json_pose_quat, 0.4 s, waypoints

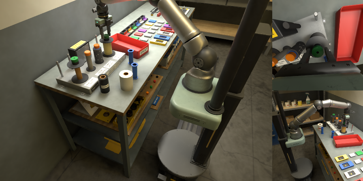R 686 -111 1043, 0 0 -100, -22 -97 0, 49. Base. Camera 21 812 1546, 32 -67 -67, -91 -42 -1
{"arm": {"position": [0.686, -0.111, 1.043], "rotation": [0.000, -0.994, 0.113, 0.000], "gripper": 0.049}, "base": [0.000, 0.000, 0.000]}

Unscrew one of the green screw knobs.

{"arm": {"position": [0.685, -0.112, 1.044], "rotation": [0.000, -0.860, 0.510, -0.001], "gripper": 0.050}}
